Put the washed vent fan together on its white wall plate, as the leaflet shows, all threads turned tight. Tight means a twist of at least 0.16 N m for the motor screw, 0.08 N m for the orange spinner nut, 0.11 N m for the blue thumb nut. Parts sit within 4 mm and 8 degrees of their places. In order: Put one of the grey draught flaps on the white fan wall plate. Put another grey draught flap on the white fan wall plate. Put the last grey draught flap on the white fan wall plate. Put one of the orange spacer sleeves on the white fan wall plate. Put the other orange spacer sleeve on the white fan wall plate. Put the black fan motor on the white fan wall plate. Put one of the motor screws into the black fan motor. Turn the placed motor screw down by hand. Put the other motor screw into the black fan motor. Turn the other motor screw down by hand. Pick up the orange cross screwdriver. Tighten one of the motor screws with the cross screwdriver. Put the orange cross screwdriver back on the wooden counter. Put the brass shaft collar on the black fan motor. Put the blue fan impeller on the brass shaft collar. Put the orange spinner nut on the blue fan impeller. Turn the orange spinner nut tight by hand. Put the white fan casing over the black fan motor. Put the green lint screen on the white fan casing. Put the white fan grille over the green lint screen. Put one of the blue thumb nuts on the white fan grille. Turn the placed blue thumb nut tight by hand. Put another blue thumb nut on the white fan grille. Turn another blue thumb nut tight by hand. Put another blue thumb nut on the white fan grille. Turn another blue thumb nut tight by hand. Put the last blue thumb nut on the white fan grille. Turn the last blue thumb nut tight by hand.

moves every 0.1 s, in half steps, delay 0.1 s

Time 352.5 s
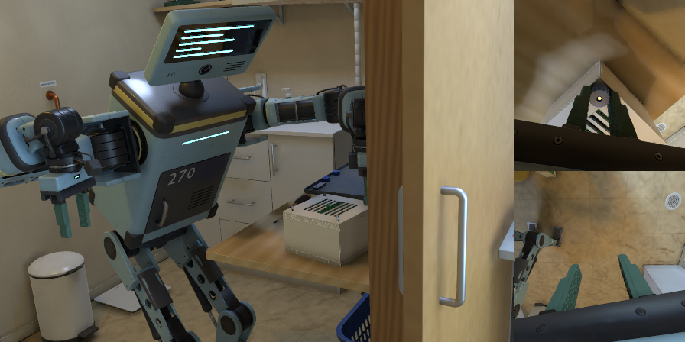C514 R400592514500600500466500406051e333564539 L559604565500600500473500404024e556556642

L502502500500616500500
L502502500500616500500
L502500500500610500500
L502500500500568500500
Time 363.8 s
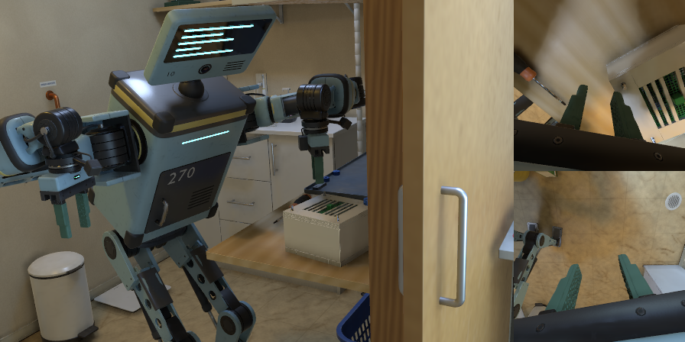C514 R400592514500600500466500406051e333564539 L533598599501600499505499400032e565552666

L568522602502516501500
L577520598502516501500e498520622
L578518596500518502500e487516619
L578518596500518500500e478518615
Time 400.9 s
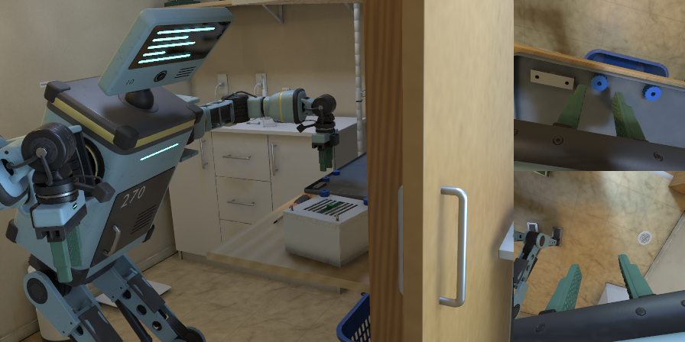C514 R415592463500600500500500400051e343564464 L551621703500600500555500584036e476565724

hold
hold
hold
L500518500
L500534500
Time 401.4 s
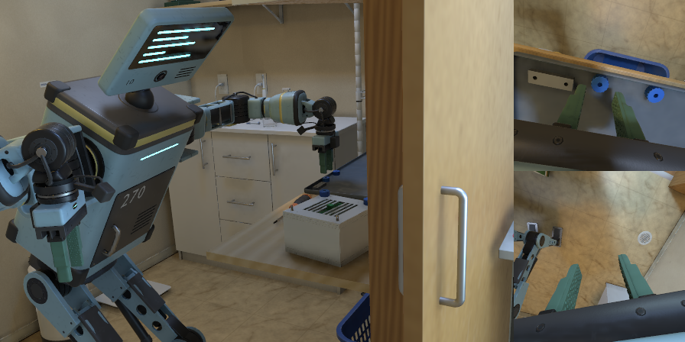C514 R415592463500600500500500400051e343564464 L551621703500600500555500584036e476565724

L500538500
L500534500
L500520500500502500500
hold
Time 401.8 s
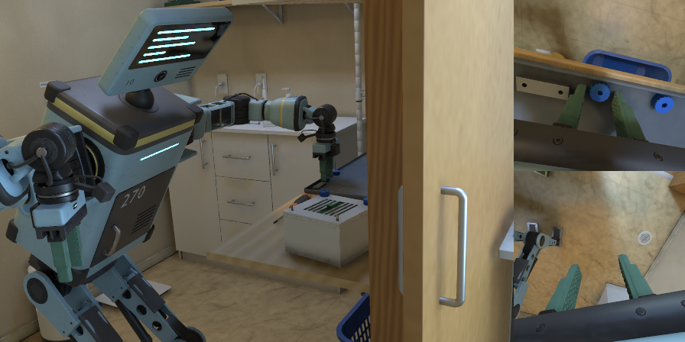C514 R415592463500600500500500400051e343564464 L551629703500600500555500584036e477566724

hold
L500500500500500500464
hold
hold
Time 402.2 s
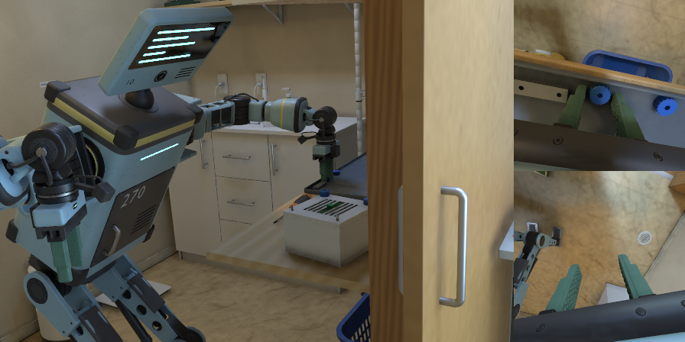C514 R415592463500600500500500400051e343564464 L551629703500600500555500583024e477566724

hold
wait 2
L500492500
L499482494500498500500
L491466463500494500500
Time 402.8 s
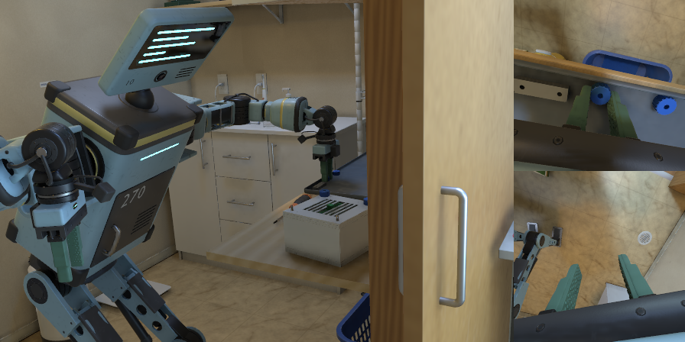C514 R415592463500600500500500400051e343564464 L551628703500600500555500583024e477566724

L480456429500486500500
L473454402500478500500
L471456388500472500500
L470460384500466502500
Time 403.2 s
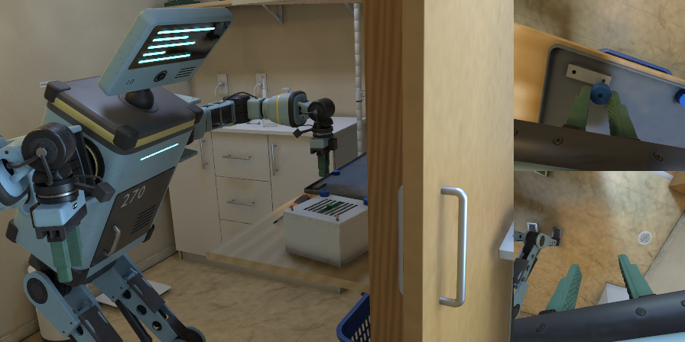C514 R415592463500600500500500400051e343564464 L546619687501600500544500590024e477565724

L468464382500460502500
L467466380500458500500e546498470
L469466380500456500500e552494462
L469466380498454500500e558494452
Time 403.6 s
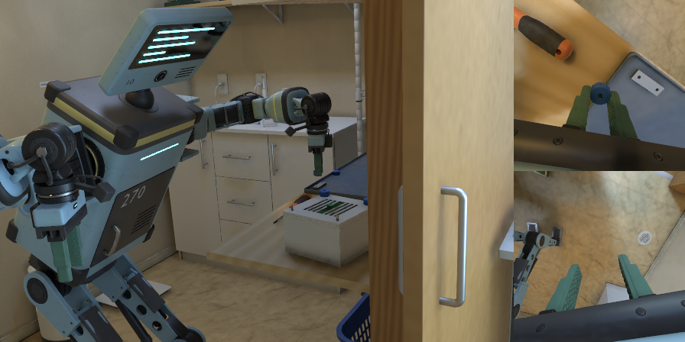C514 R415592463500600500500500400051e343564464 L539610658501600501513499599024e488565716

L467468380498450500500e563494440
L467468380500448500500e564492434
L469468380500450500500e567490421
L469468380500450500500e563488416
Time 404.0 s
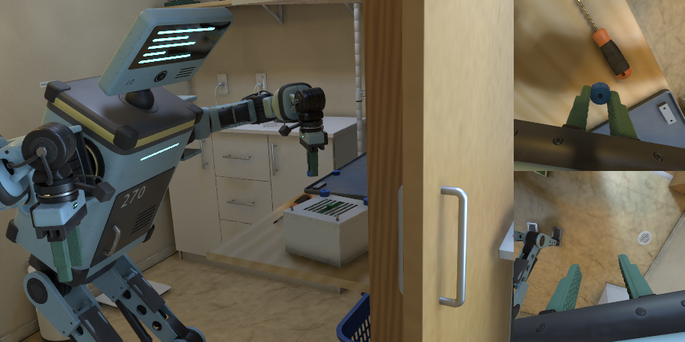C514 R415592463500600500500500400051e343564464 L532603633500600500476500597024e502563702

L467468380500450500500e559486408
L468470382498452500500e552482404
L469470380500452500500e546476397
L469470380500454500500e539472387
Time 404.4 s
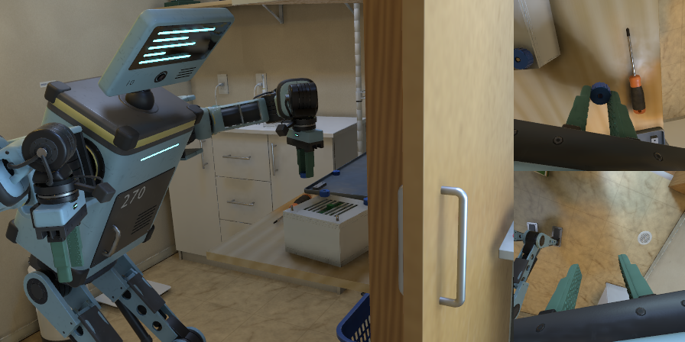C514 R415592463500600500500500400051e343564464 L525596607500600501444500583024e514559681

L469472378500458498500e528456392
L467476380498462499500e515452391
L468476382498466499500
L470482392500472500500
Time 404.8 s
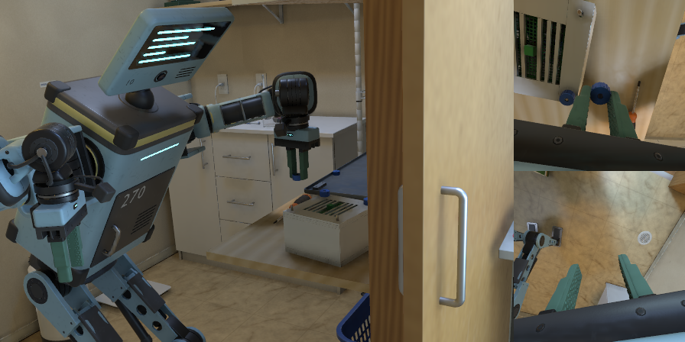C514 R415592463500600500500500400051e343564464 L517591581500600500422500563024e518551657

L476490405500480500500
L482502430498488500500
L488510453
L494510477
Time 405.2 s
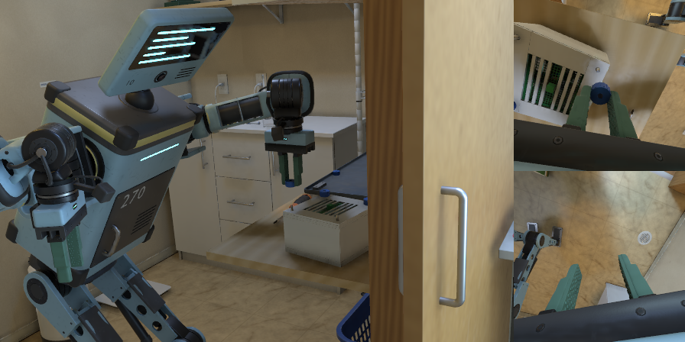C514 R415592463500600500500500400051e343564464 L513590566500600501416500555024e517549643

hold
hold
hold
L502520501
L502540501
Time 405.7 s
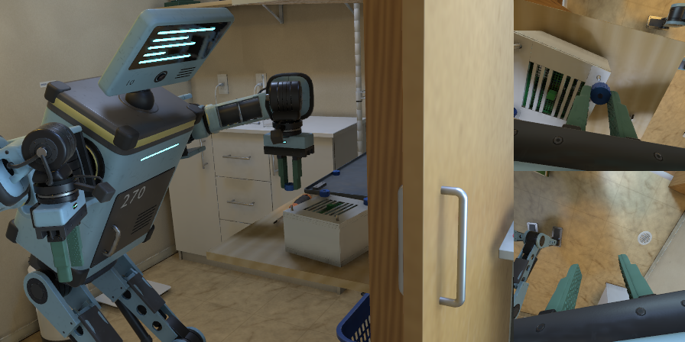C514 R415592463500600500500500400051e343564464 L513591564500600500417500555024e517550640

L502546500
L502536500
L500524500
L500514500
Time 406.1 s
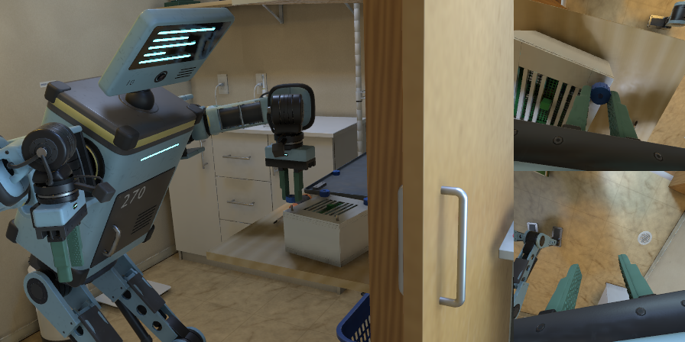C514 R415592463500600500500500400051e343564464 L513600564500600500417500555024e518555641

L500510500
L500508500
hold
L500502502
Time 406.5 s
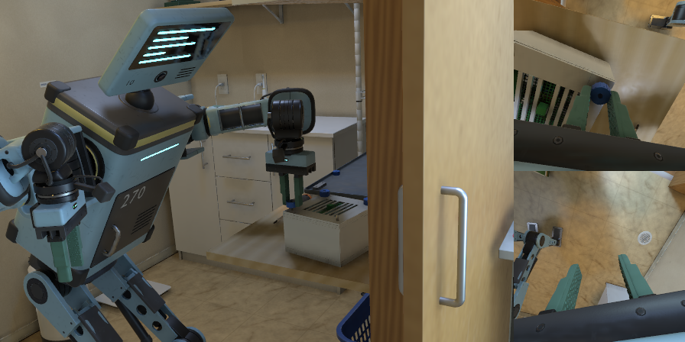C514 R415592463500600500500500400051e343564464 L513602564500600500417500555024e518555641

hold
L500500500
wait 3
L500500498
hold
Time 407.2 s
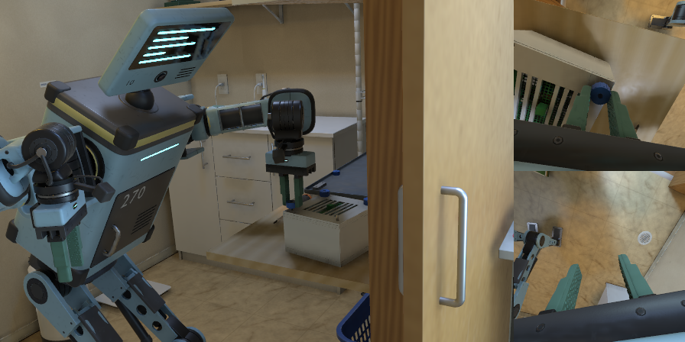C514 R415592463500600500500500400051e343564464 L513602564500600500417500555024e518556641

hold
hold
L498508500
L498516500
L500514500
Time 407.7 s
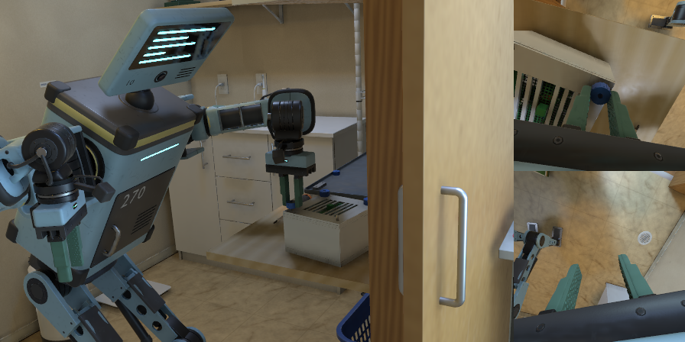C514 R415592463500600500500500400051e343564464 L513602564500600500417500555024e518556641

hold
hold
hold
L500504498500548500500
L501502496500596500500
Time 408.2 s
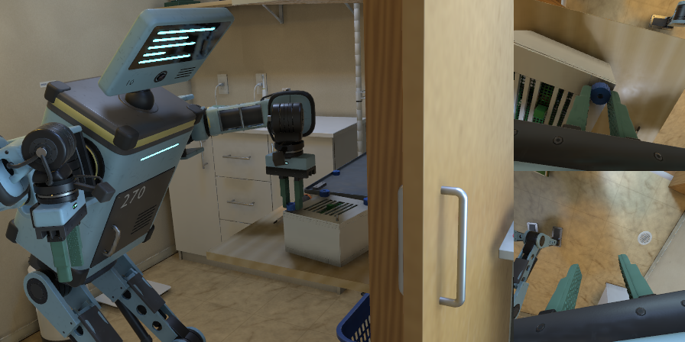C514 R415592463500600500500500400051e343564464 L513603564500600500419500558024e518557641

L501500496500614502500
L501500496500618500500
L499500494500618500500e499498496
L499500494500616502500
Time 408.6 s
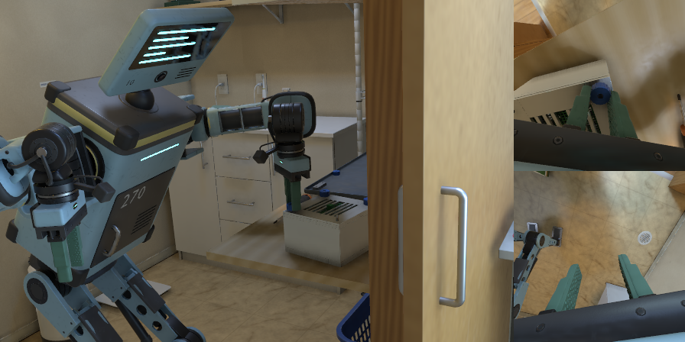C514 R415592463500600500500500400051e343564464 L514603563501600500489500599024e518558640

L497500495500616502500
L497500495500618500500
L495500495500616500500
L495500495500616502500
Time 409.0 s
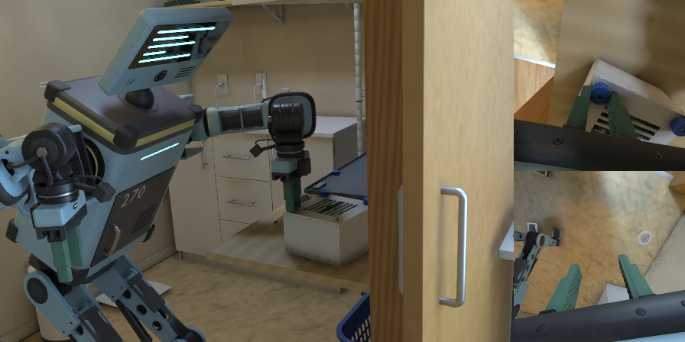C514 R415592463500600500500500400051e343564464 L514603562500600500568500573024e518559639

L495500497500616502500
L493500498500616500500
L494500500500616502500
L494500500500614502500
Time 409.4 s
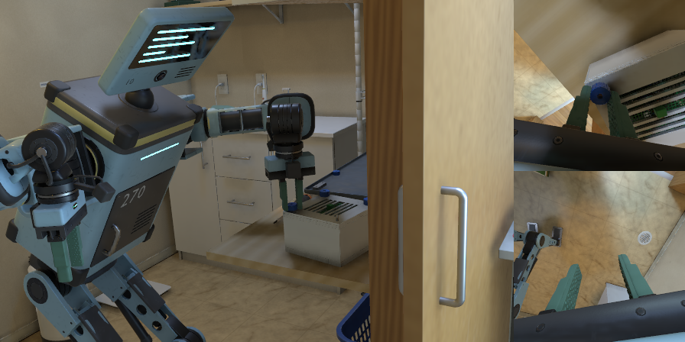C514 R415592463500600500500500400051e343564464 L513604562501600500600499497024e518560638

L494500501500618502500
L494500501500618502500e500498502
L494500501500616502500
L497500503500614502500
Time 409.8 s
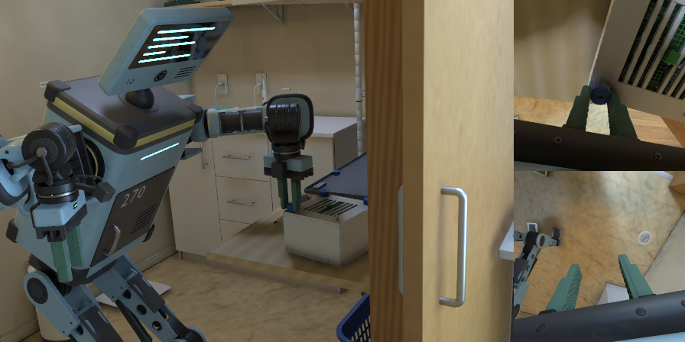C514 R415592463500600500500500400051e343564464 L512604562501600500563499422024e518560639

L497500503500616502500
L497500503502618501500
L499500504502616501500
L499500504502616501500
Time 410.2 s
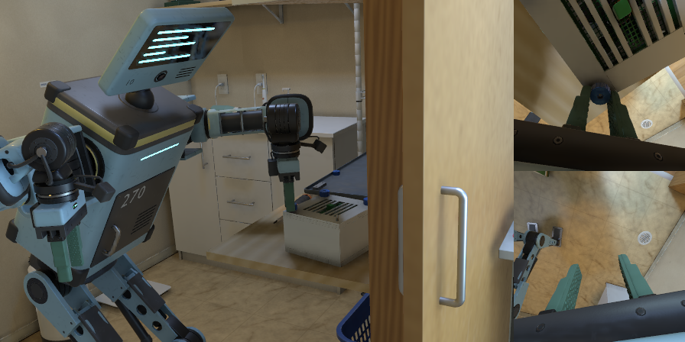C514 R415592463500600500500500400051e343564464 L512604563501600499482499402024e518562640

L501500504502616501500
L501500504502616501500
L502500501500616502500
L502500501500610502500e500496500
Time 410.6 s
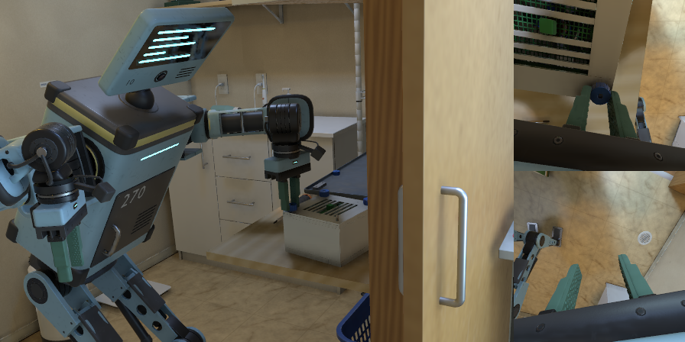C514 R415592463500600500500500400051e343564464 L512604564500600500420500440024e519563640

L502500500500568500500
L500500500500524500500
hold
hold
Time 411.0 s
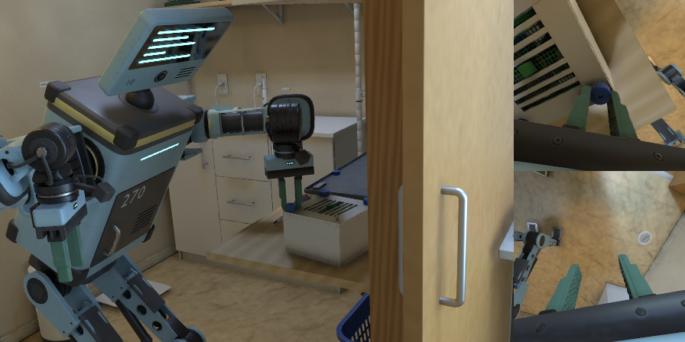C514 R415592463500600500500500400051e343564464 L513604564500600500401500488024e519562640

L498500500500500500510
L498500500500500500508
hold
hold
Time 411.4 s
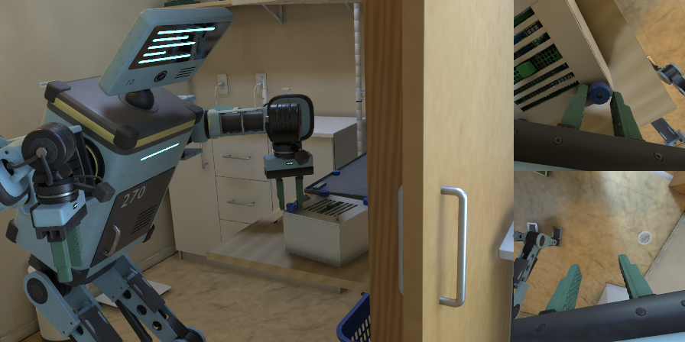C514 R415592463500600500500500400051e343564464 L512604564500600500401500488032e519562640

L502500500500492500500
L503500495500452500500
L502500491500410500500
L500500494500388500500
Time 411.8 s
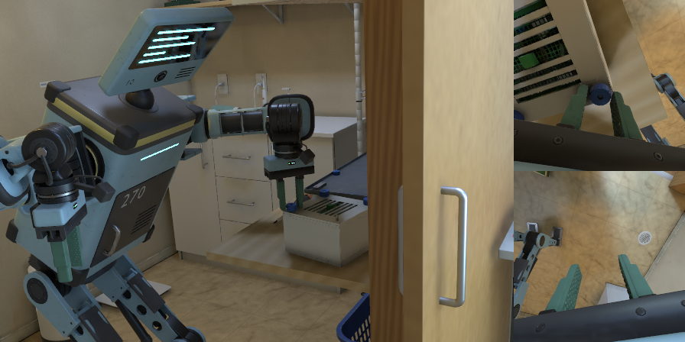C514 R415592463500600500500500400051e343564464 L513604564500600500406500465032e519562640

L500500498500386500500
L500500500500386500500
L500500500500384500500
L500500498500384500500e500492498
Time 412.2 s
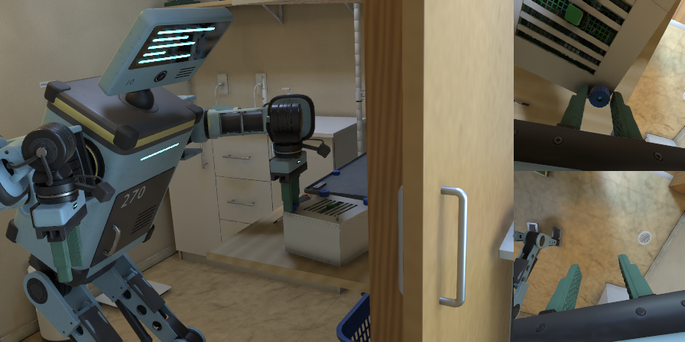C514 R415592463500600500500500400051e343564464 L513604563500600500474500403032e518562639

L500500500500384498500
L500498500501384498500
L500500500500384500500
L500500500500384500500
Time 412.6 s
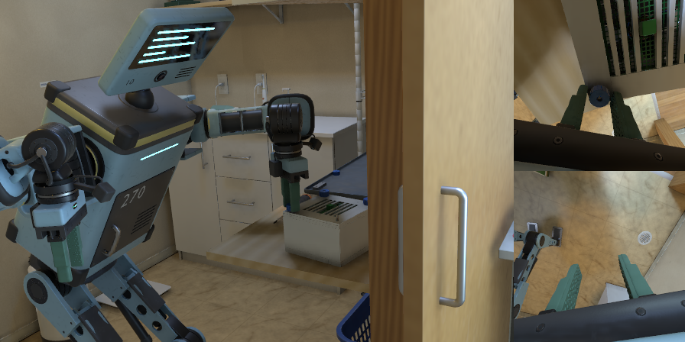C514 R415592463500600500500500400051e343564464 L513603563500600500547500412032e518561639

L500500502500384498500
L500500500500384498500e500492500
L500500500500384500500
L500500500500384500500
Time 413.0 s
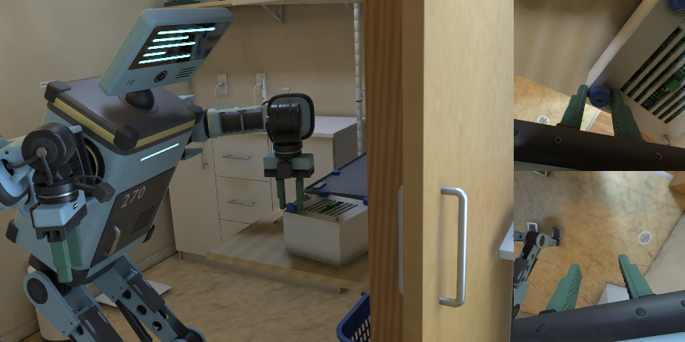C514 R415592463500600500500500400051e343565464 L513604563500600500599500488032e518560639

L500500500500384498500
L500500500500384498500
L500500500500384500500e500490498
L500500500500384500500
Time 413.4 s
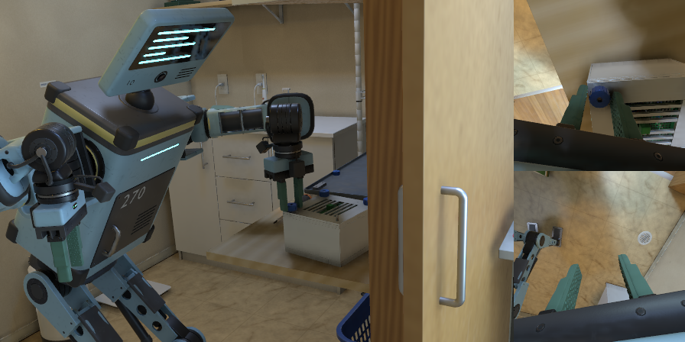C514 R415592463500600500500500400051e343565464 L513604563500600500574500567032e518559640

L500500500500384500500
L500498500500384498500
L500500500500392498468
L500500500500430500500
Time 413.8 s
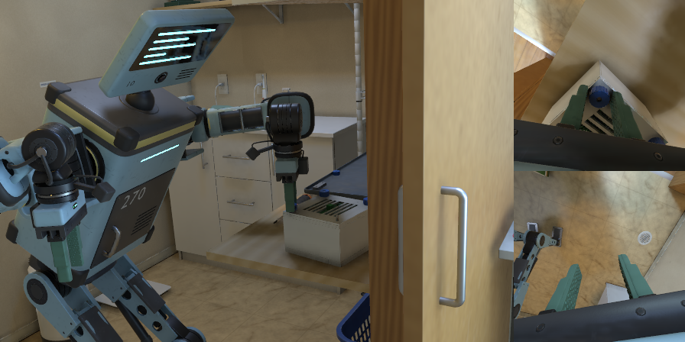C514 R415592463500600500500500400051e343565464 L513603563501600500500500600025e518558640

hold
hold
L500500500500508500500
L500500500500548500500
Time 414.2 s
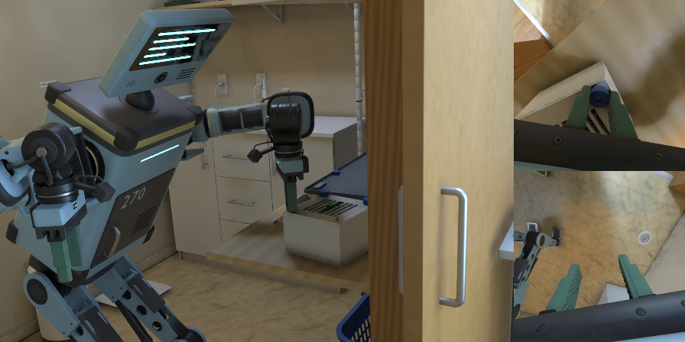C514 R415592463500600500500500400051e343565464 L513603563500600500489500599024e518558640

L500502500500590502500
L500502500500610502500e500502498
L500502500500616500500
L500502500500618500500
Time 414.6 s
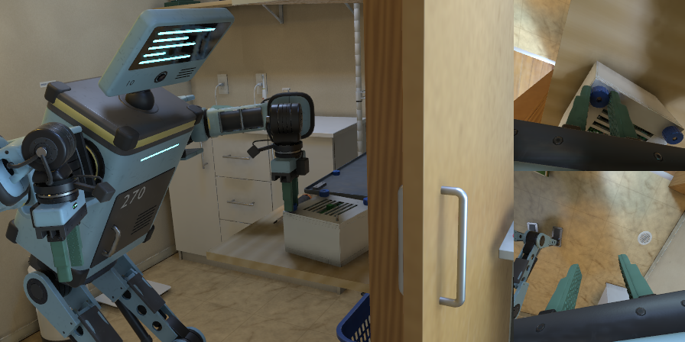C514 R415592463500600500500500400051e343564464 L513604563500600500560500580024e518559640

L500502500500616500500
L500502498500616502500
L500502498500616502500
L500502498500616502500
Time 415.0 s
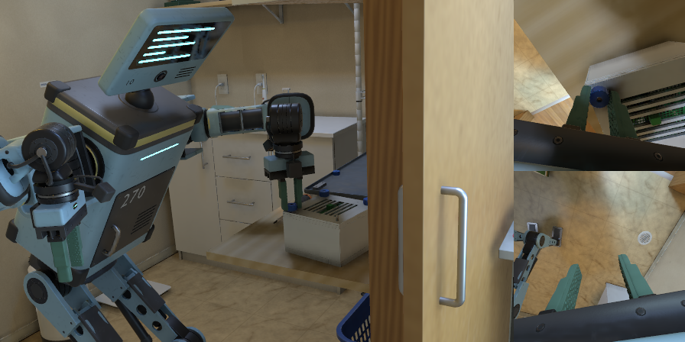C514 R415592463500600500500500400051e343564464 L513604563500600500598500517024e518560640

L500502498500616502500
L500502498500616502500e500500500
L498502499500616502500
L498502499500616502500
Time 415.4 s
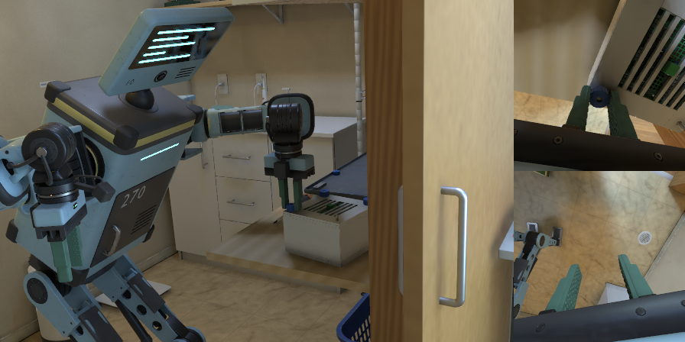C514 R415592463500600500500500400051e343564464 L513604563501600500578499437024e518561639

L498502499500618502500
L498502499500616502500
L498502499501616504500
L498502499503616503500
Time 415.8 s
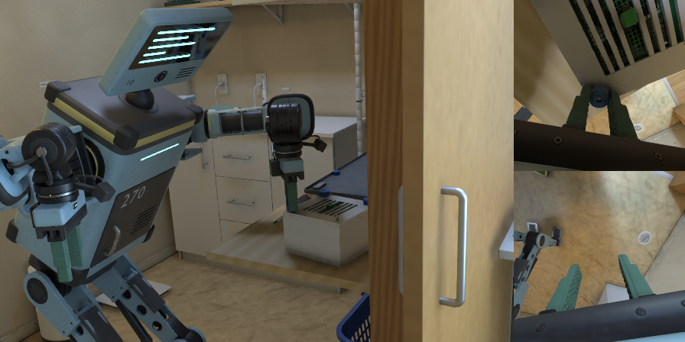C514 R415592463500600500500500400051e343564464 L513604563501600499503499400024e518562640

L498502500502616501500
L498502500500616502500e500498500
L498502500502616501500
L498502500502616500500
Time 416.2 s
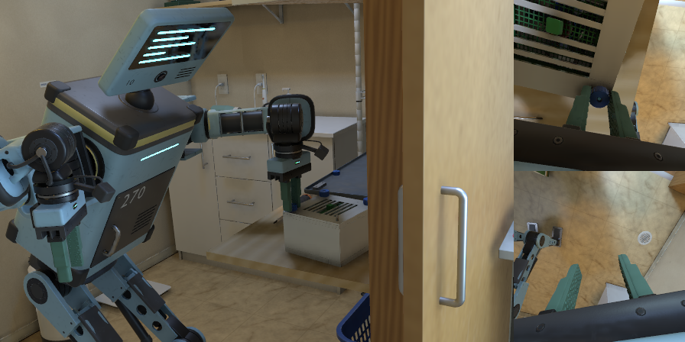C514 R415592463500600500500500400051e343564464 L513604563500600500420500440024e518562639

L498500500500608500500
L498500500500568500500
L498500500500526500500
hold
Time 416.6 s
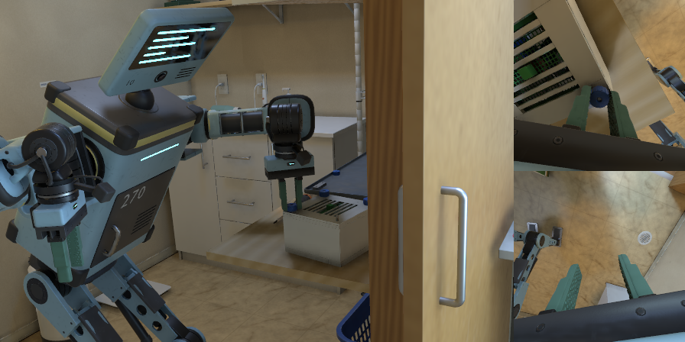C514 R415592463500600500500500400051e343564464 L513604563500600500401500488024e518563639

hold
L498500500500498500510
L498500500500498500508
hold
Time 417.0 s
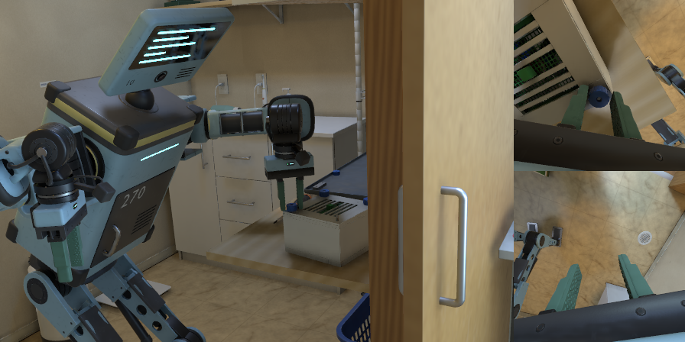C514 R415592463500600500500500400051e343564464 L512604563500600500401500488032e518563639

hold
L502500500500492500500
L502500500500452500500
L500500500500410500500
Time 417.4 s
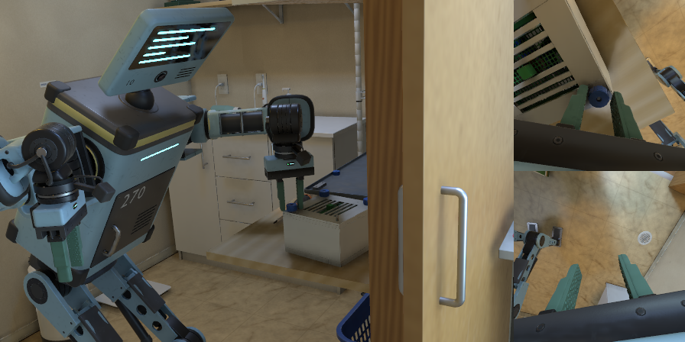C514 R415592463500600500500500400051e343564464 L513604563500600500402500482032e518563639

L500500500500388500500
L500500500500386500500e500494500
L500500500500384500500
L500500500500384500500
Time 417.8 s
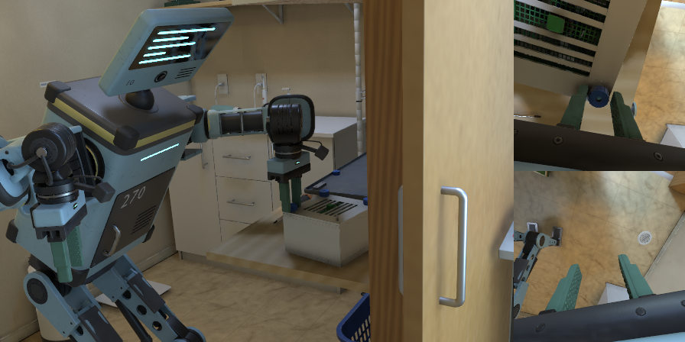C514 R415592463500600500500500400051e343565464 L513604563500600500454500411032e518562639

L500500500500384498500
L500500500500386498500
L500500500500384500500
L500500502500382500500e500492500
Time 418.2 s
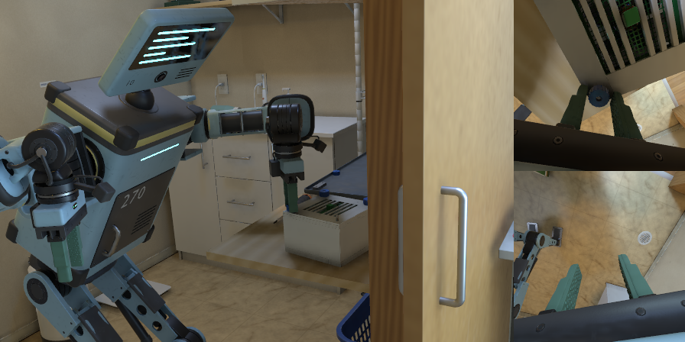C514 R415592463500600500500500400051e343565464 L513604563500600500537500407032e518562639

L500500500500382500500
L500498500500386498500
L500500500500384498500
L500500500500384500500
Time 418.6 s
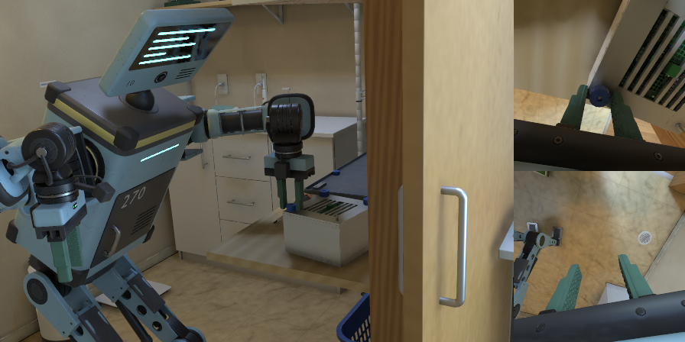C514 R415592463500600500500500400051e343565464 L513604563500600500594499467032e518561639

L500500500500384500500
L500500500500384500500e499488504
L500500500500384498500
L500500500500384498500
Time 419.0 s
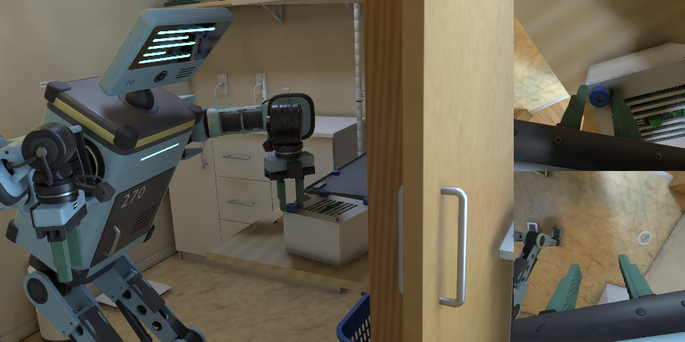C514 R415592463500600500500500400051e343564464 L513603563500600500586500551032e518559640

L498502500500384500500
L500500500500384500500
L500500500500384500500
L500500500500392500468
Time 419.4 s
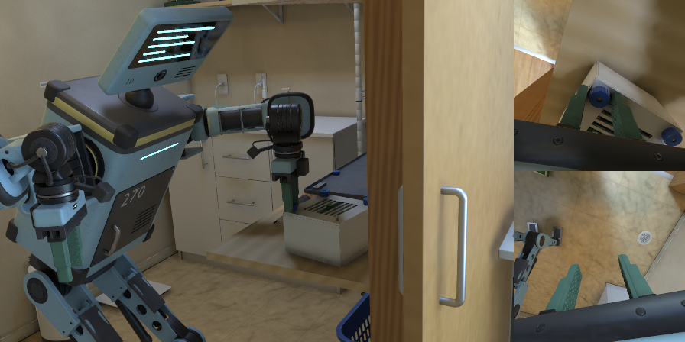C514 R415592463500600500500500400051e343564464 L513604563500600500519500598032e518558640

L500500500500432500500
L502500500502474500500
hold
L500500500500508500500
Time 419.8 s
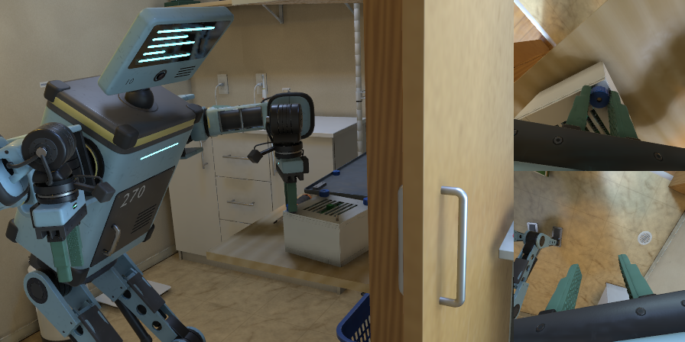C514 R415592463500600500500500400051e343564464 L513604563500600500487500599024e518558640

L500500500500550500500
L500502500500592500500
L500502500500612500500e500500502
L502502500500616500500
